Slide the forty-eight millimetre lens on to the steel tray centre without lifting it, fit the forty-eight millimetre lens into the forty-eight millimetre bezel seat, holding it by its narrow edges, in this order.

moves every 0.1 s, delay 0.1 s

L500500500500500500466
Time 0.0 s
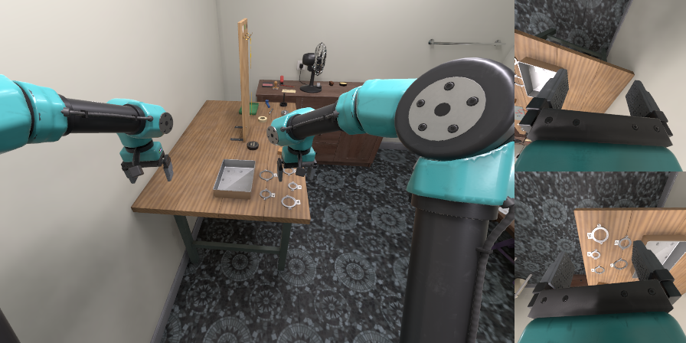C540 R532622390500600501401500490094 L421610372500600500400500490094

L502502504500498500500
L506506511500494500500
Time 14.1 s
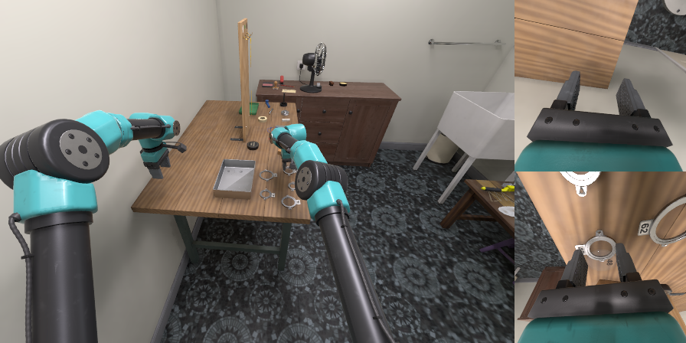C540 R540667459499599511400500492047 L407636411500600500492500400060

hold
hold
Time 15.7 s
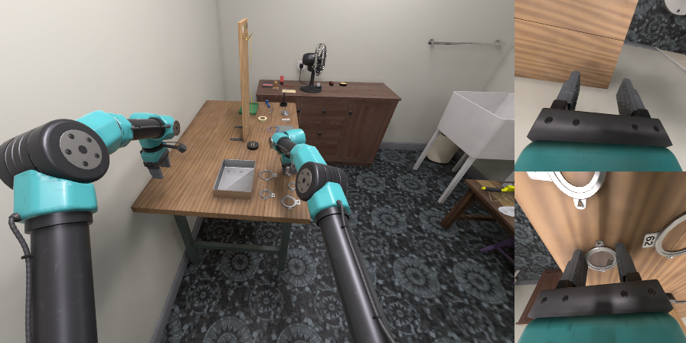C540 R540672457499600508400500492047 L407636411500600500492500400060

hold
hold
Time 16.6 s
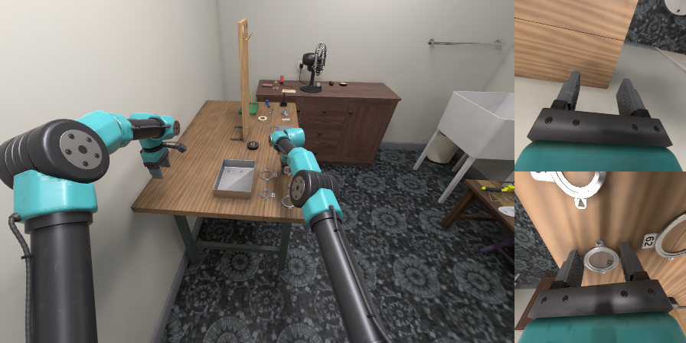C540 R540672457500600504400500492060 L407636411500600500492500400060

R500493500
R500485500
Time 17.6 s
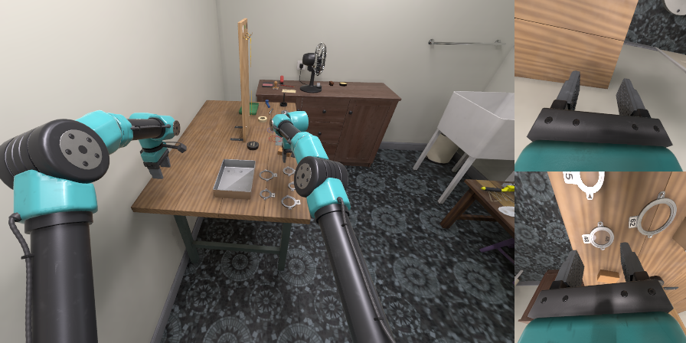C540 R540651455500600504400500492060 L407636411500600500492500400060

R500500500
hold
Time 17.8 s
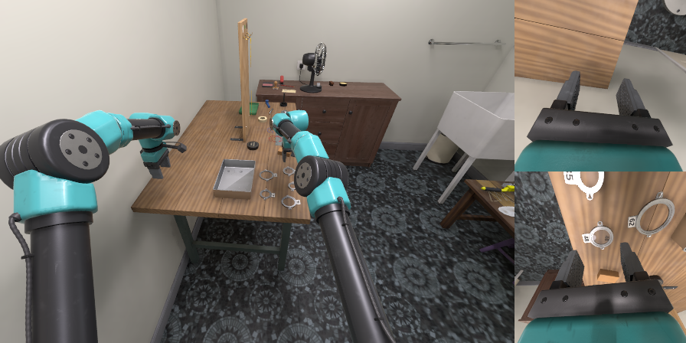C540 R540651455500600504400500492060 L407636411500600500492500400060

hold
hold
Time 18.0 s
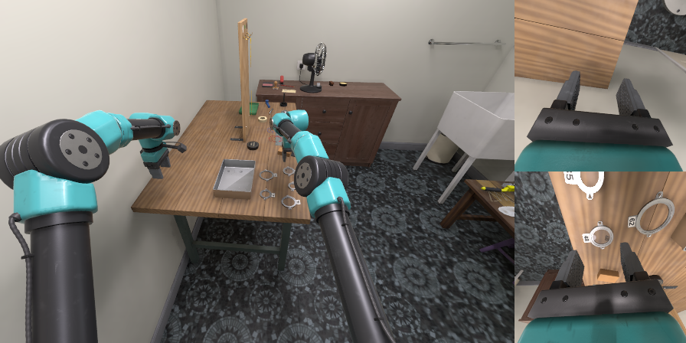C540 R540651455500600504400500492060 L407636411500600500492500400060

hold
hold
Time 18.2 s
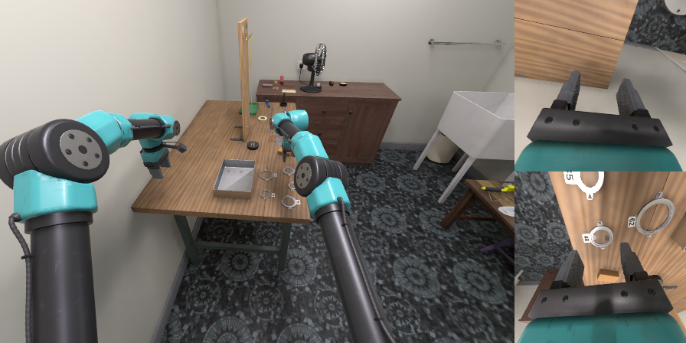C540 R540651455500600504400500492060 L407636411500600500492500400060

hold
hold
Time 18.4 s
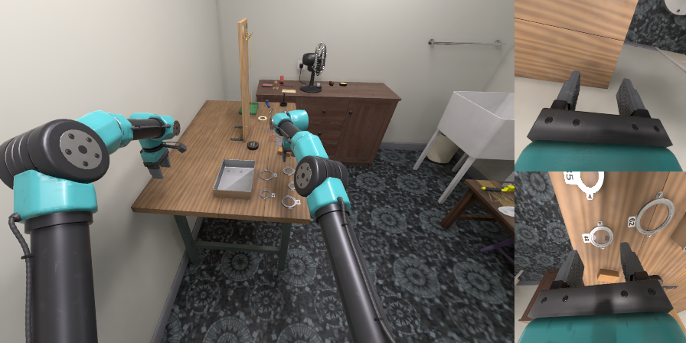C540 R540651455500600504400500492060 L407636411500600500492500400060

hold
hold
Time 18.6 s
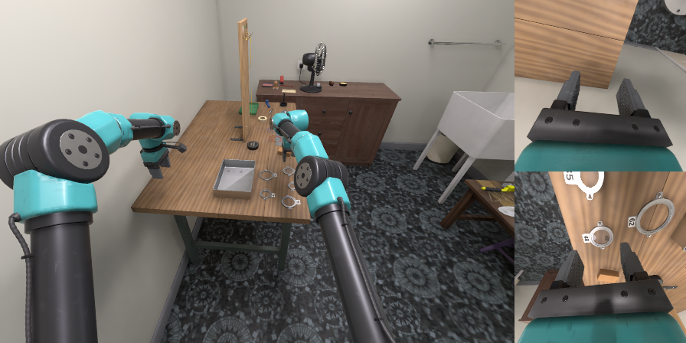C540 R540651455500600504400500492060 L407636411500600500492500400060

hold
hold
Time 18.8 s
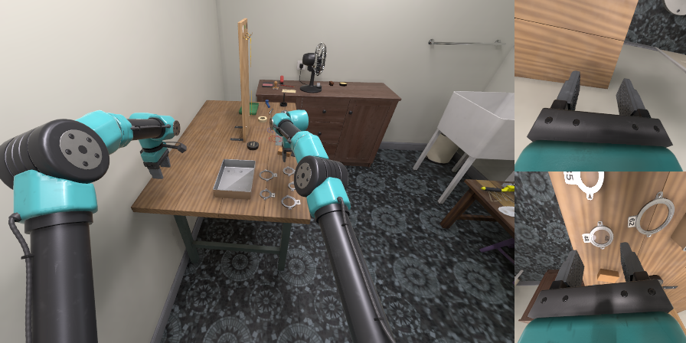C540 R540651455500600504400500492060 L407636411500600500492500400060

done
